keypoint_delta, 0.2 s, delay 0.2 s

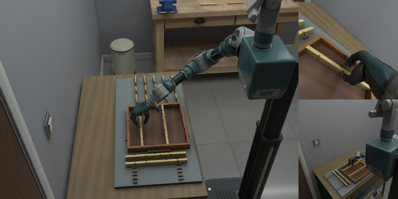R -75 1253 1242, -4 100 0, -100 -4 -9, 28, tips 15 25 124, 23 68 126, 6 69 125, -10 40 66, -22 39 60. Base. Camera 2147, -1 66 75, 100 2 0

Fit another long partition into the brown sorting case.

R520484437501501519504501478t500500500i500500500m500500500r500500499l500500500 B500500500
